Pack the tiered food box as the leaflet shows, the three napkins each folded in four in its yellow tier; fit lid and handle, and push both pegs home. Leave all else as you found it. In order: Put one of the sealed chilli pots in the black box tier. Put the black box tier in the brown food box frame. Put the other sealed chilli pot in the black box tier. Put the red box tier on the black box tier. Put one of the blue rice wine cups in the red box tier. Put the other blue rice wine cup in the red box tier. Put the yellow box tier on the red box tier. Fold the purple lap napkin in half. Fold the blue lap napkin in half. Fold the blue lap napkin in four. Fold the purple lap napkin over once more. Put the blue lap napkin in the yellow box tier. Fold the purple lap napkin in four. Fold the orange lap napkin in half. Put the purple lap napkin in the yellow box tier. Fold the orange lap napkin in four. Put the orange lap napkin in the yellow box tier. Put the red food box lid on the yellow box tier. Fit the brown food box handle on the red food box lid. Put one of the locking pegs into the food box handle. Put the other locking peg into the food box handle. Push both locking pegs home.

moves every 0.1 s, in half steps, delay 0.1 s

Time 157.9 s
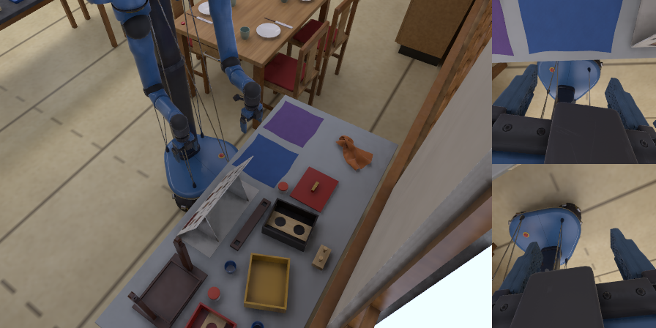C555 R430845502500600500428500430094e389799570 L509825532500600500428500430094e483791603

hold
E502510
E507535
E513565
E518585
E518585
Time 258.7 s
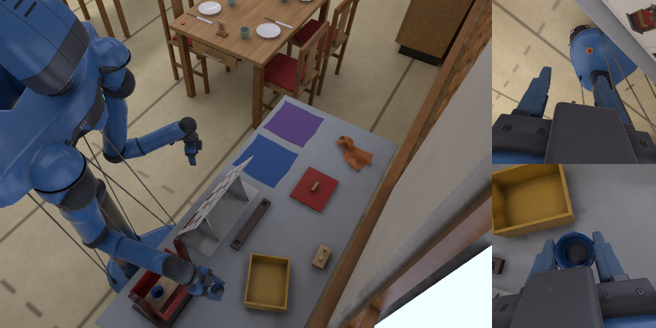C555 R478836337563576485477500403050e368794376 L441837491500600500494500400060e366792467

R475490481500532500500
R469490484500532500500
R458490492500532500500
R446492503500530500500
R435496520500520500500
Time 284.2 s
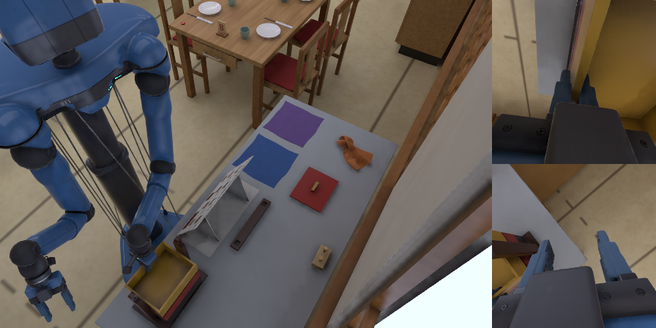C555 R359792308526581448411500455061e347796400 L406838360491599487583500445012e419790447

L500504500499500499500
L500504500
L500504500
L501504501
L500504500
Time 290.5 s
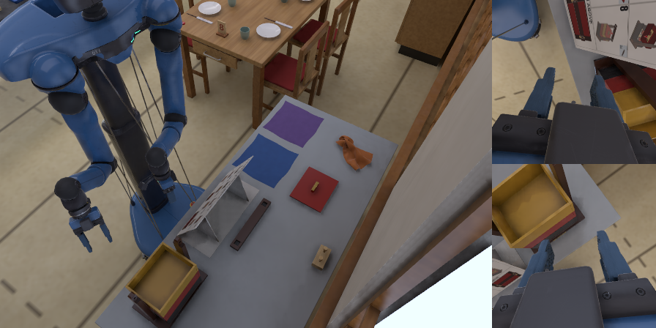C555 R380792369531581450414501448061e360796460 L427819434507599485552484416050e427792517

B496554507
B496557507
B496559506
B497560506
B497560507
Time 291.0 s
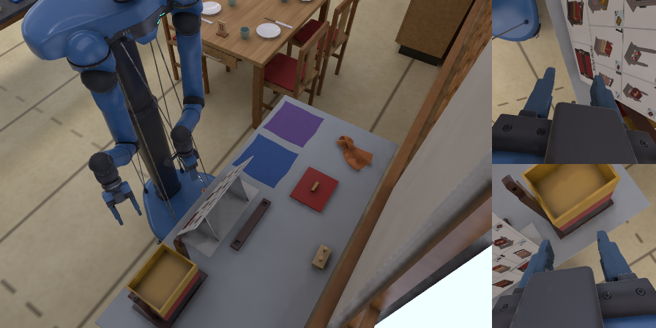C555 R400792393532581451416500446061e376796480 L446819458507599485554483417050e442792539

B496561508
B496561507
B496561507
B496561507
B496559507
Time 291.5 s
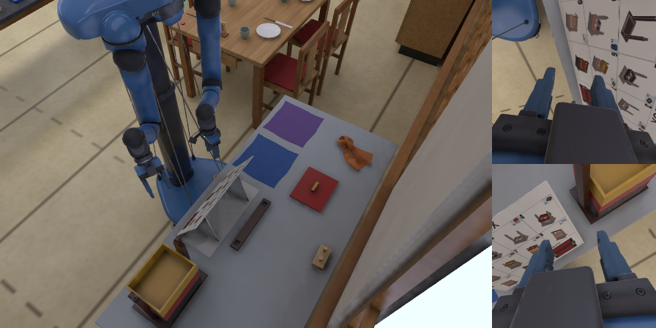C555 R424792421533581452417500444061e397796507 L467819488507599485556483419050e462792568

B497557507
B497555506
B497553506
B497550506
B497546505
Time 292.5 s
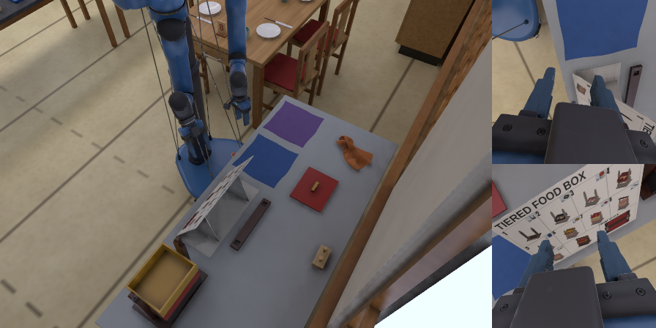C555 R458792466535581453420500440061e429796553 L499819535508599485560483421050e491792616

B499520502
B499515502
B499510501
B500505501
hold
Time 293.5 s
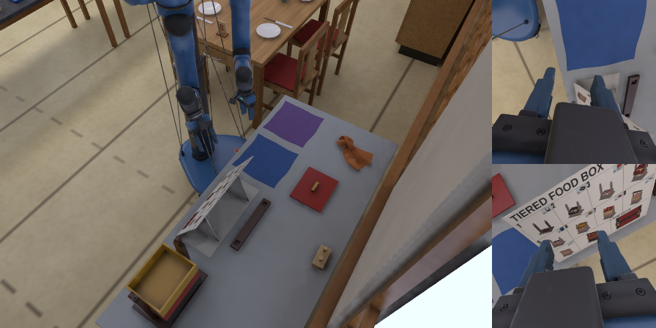C555 R464792474536581453420500440061e435796561 L504819543508599485560483422050e496792625

R501506502e500506500 L500506500e500506500
R500520500e500522500 L500520500e500522500
R499536498e500536500 L500536500e500536500
R499546498e501542504 L500546500e499542503
R500550500e500540507 L500550500e499542503
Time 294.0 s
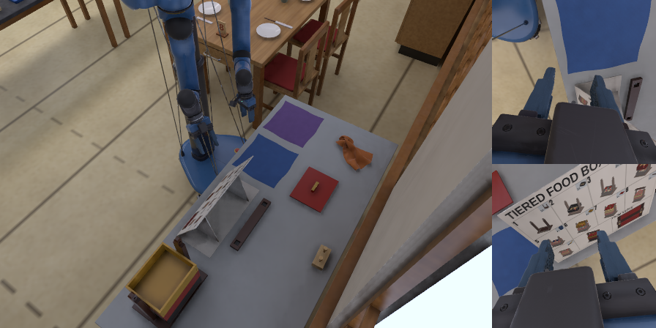C555 R464798474536581453420500440061e435800562 L505825543508599486560484422050e496796626

R501544502e499540506 L500546500e499540503
R501532502e501540497 L500532500e501538497
R498516501e502532489 L500516500e501530494
L500504500
hold
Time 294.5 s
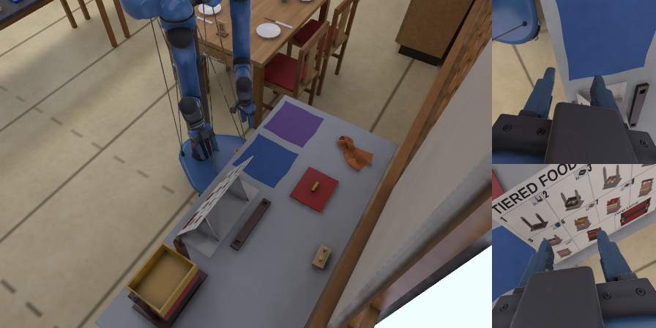C555 R464807474536581453420500440061e435811561 L505834543508599485560483422050e496807625

hold
R501502502
hold
R504504507501496502500 L505502504500504500500
R511508517501492504500 L511504510502510499500
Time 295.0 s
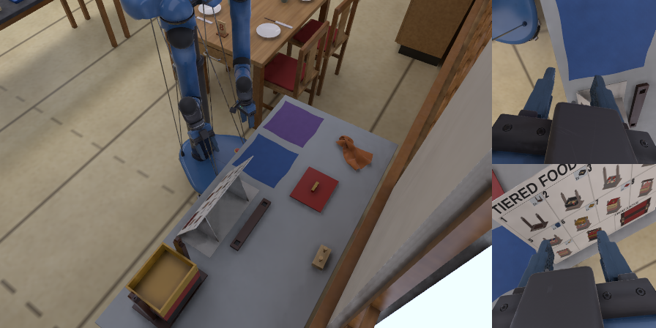C555 R464807474536581454420500439061e435811561 L505834543508599485560483422050e496807625

R520514527502490506500 L519506518502518499500
R527518537504486509497 L525506524503524501500
R531522547505480511500 L530508528503528501500
R536524551505478511500 L534510530503530498500
R537526552505478511500 L537512531503532498500
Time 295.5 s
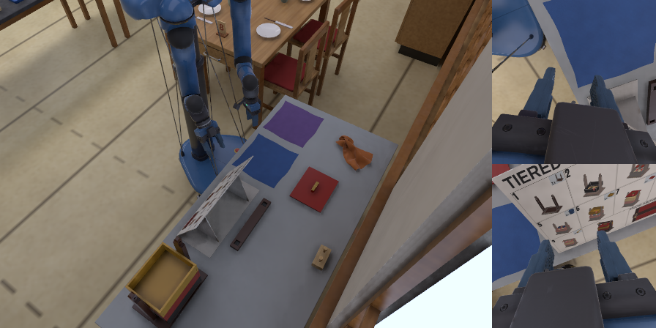C555 R472813485535586462431496427060e434811568 L512836550506599486539485409050e498808631

R535526554503478512500 L537512531504534499503
R535526554503478512500 L535510532504532499500
R536526551506478513500 L535510532503532498500
R536526551506478513500 L535510532503532498500
R536526551505478511500 L535512532504532499500
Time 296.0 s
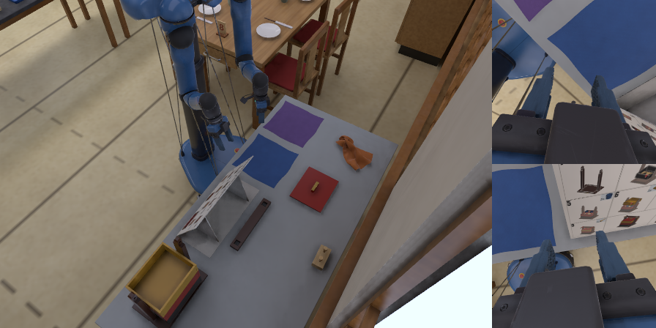C555 R482820499530591473449491415058e430811572 L523840558503599488508488401053e500809637

R535526554505478511500 L537512531504532499500
R535526554506478513500 L537510531505532497500
R534526552506478513500 L535510532505534497500
R536524551505478511500 L535510532504534499500
R537524550504478509500 L538512533504532499500
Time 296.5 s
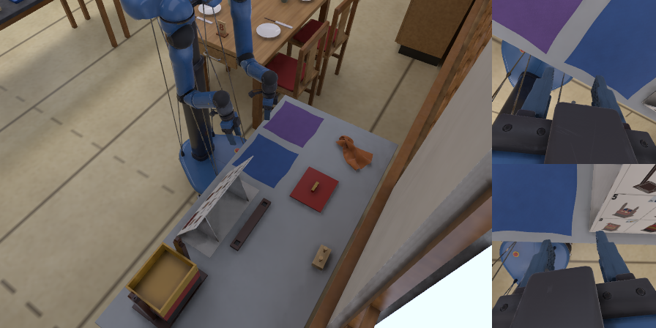C555 R493827514524596483469490405058e427811571 L533843567500600492477492403053e501810640

R538524547504476509500 L538512533503532498500
R540524543503476508500 L535510532503532498500
R543522541502476506500 L535510532504532499500
R543522541502474506500 L537510531504532499500
R542522539502474506500 L537510531503532498503
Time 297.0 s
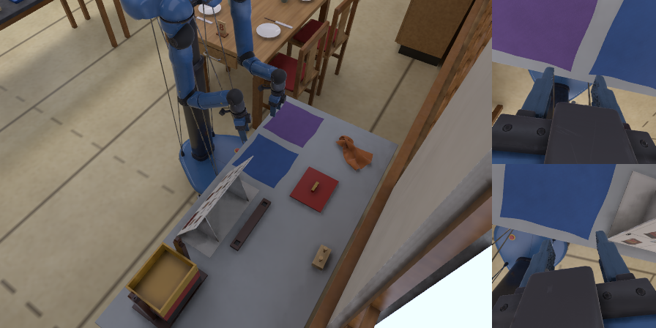C555 R503833525519597489490490401058e429811568 L542846575499600495450495413053e502810642

R542522539502476506500 L537510531503534498500
R542522539502476506500 L535512532503534498500
R542522539501474504500 L536512529503532498500
R541522540501474504500 L533512529503532498500
R542522539502476506500 L531512525503532498500
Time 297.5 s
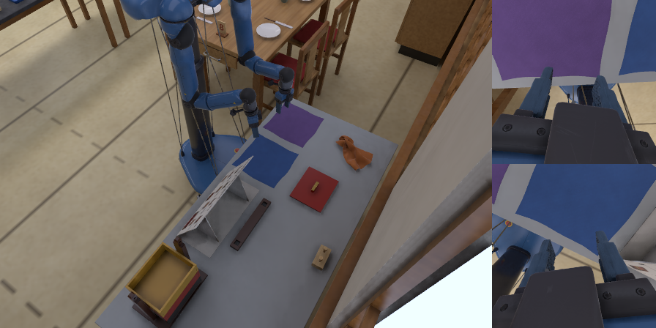C555 R516841537515599494517491402058e436811564 L554849584499600498423498436056e504810644

R542522539502476506500 L529514522503532498500
R542522539502476506500 L529516519502532499500
R541520538502476506500 L525518517500534500500
R541520538499476506500 L524516515500534500500
R542522539499476506500 L523516514502532499500
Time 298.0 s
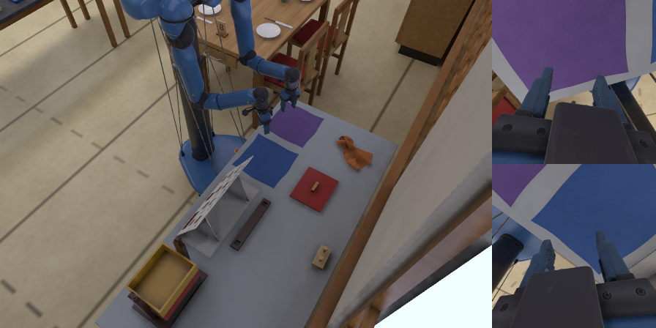C555 R527846546510599497538494408058e445811562 L560853589500600499408499460056e505810644

R542522539502474506500 L523518514502532499500
R542520539502474506500 L522518515500532500500
R542522539502476506500 L522518515500532500500
R541522538502476506500 L522518515500532500500
R541522538501476504500 L523518514499534498500
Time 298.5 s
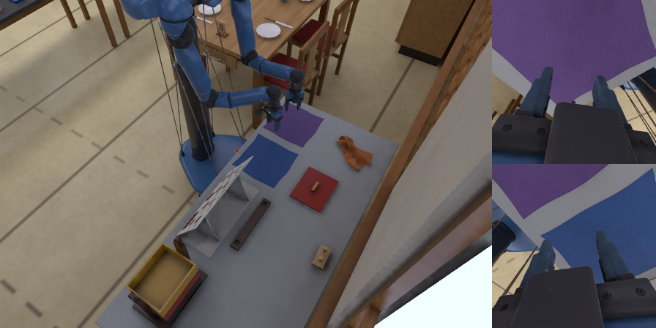C555 R539853557504600499559497420058e457808562 L567859592499600500400500491056e507810644

R544524538501476504500 L523518514499534498500
R546528537501476504500 L522518515500532500500
R545532535501478502500 L523518514500532500500
R545536533500482500500 L523518514500532500500
R545538528500484500500 L523518514500532500500
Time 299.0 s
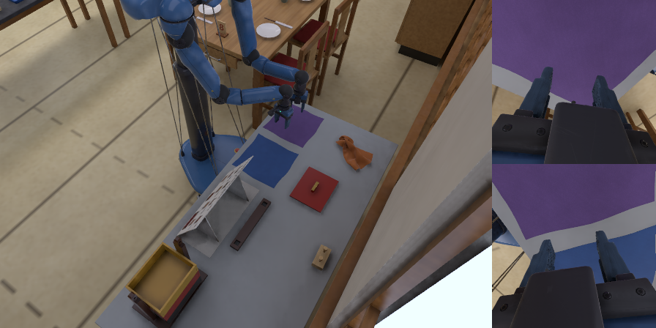C555 R552861567500600500576500435058e471804565 L574864596500600500403500523056e509810643

R542540525500484500500 L522518515500532500500
R539542523502486499500 L522520515501532497500
R527542516501490497500 L520528513501530497500
R513540508 L518540510500526500500
R502534503500498500500 L512542507500518500500
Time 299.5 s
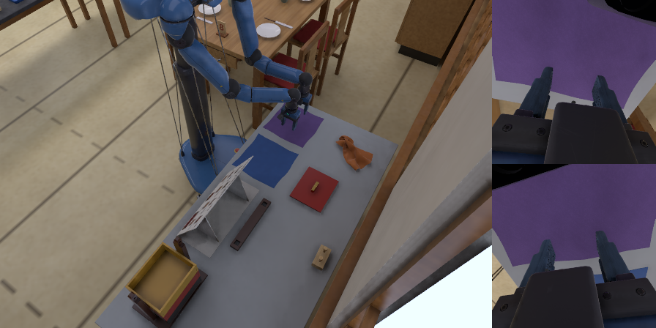C555 R562873572500600500583500445058e483797567 L580871600500600500414500551056e512809643

R500528500 L504536502
R500522500 L500528500
R500518500 L498522501
R500510500 L498514501
hold
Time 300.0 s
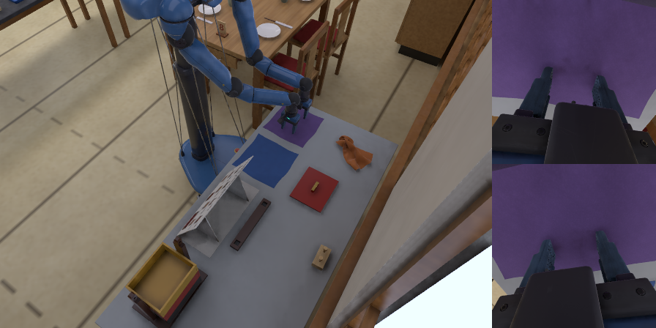C555 R562880572499600500583501445058e487795568 L581880600500600500417500555056e514809642

hold
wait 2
R498502501 L500500500
L500504500
R500502500 L500504500
R500502500 L500504500
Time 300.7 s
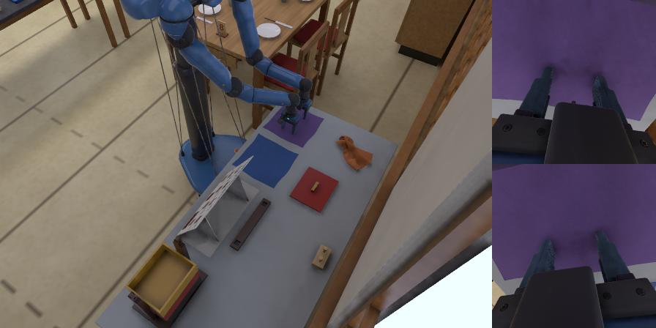C555 R562880573500600500583500445058e487795568 L581881600500600500417500555056e514809642

R500502500 L500506500
R500502500 L499506498
R500502500 L499504498
R500502500 L500504500
L500506500
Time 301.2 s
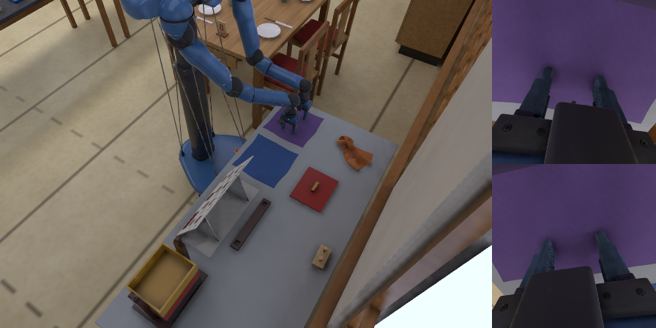C555 R562881573500600500583500445058e487794568 L581882600500600500417500555056e514808642

R500502500
hold
R502502499500500500497 L500506500500500500493
R502502499
hold
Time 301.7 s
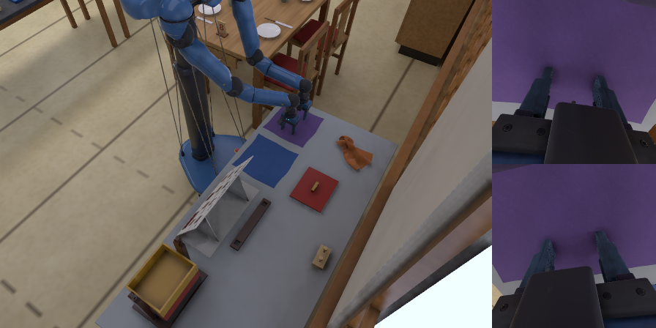C555 R562882573500600500583500445058e487794568 L581882600500600500417500555056e514808642

L500504500500500500504
hold
hold
L498506501
hold
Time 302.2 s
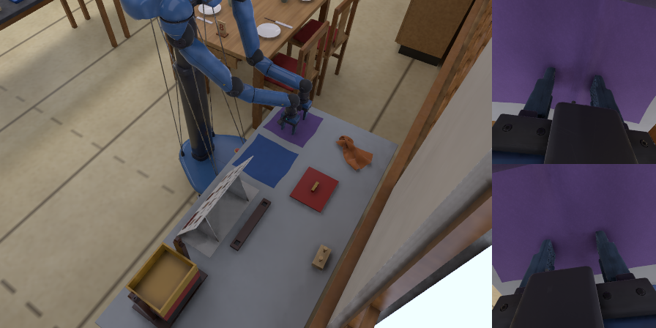C555 R562882572500600500583500445055e487794568 L581882600500600500417500555050e514808642

R500502500500500500497
hold
R501502502500500500497 L498504501500500500494
hold
R500504500500500500497 L498506501
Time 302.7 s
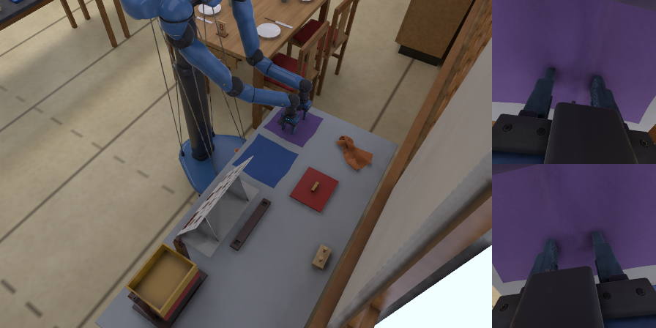C555 R562882573500600500583500445049e488794568 L581882600500600500417500555050e514808642

hold
R500504500500500500497
hold
R500504500500500500497 L501506502500500500494
hold
